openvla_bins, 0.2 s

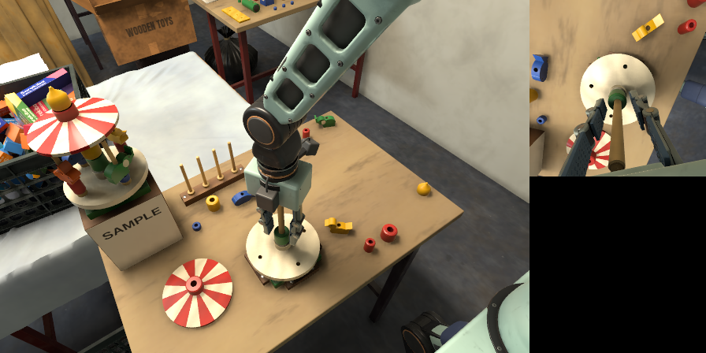R 33 105 650, 7 66 75, 88 31 -35, 44. Base. Camera 656, -7 -66 -75

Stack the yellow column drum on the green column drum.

128 128 128 128 128 128 82 128 128 128
